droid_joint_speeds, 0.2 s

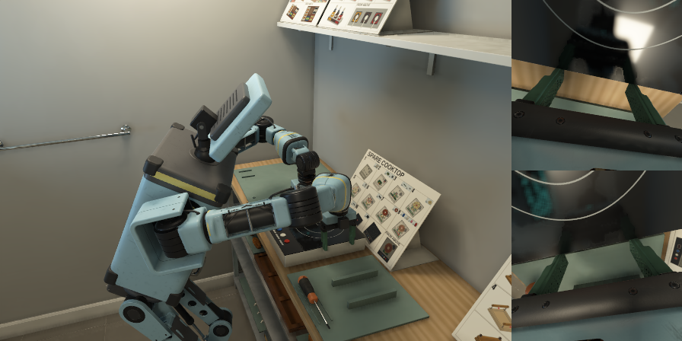R joints 130 2 -113 74 -74 77 -40, 541 7 66, 3 -10 -99, 95 31 0, 90. L joints 127 54 -106 116 90 -88 -11, 447 280 65, -4 13 -99, -95 -31 -1, 90. Torso joints 408. Base. Camera 318 -1093 855, -4 91 -42, 100 3 -4

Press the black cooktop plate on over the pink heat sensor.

[0.00, 0.00, 0.00, 0.01, 0.00, -0.01, 0.01, 0.18, 0.00, 0.00, 0.00, 0.00, 0.00, 0.00, 0.00, 0.18, 0.001, 0.000, 0.000, 0.00]
